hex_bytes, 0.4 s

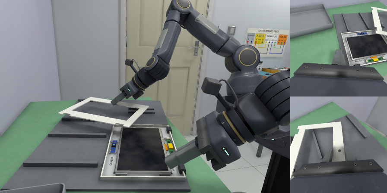R -106 273 767, -70 67 25, 34 0 94, 36. L 64 240 330, -73 67 15, 20 0 98, 0. Camera 341, 1 31 95, 100 -4 0

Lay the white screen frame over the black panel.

7E86F37C9ACD80358EB99800800800800800800FFF
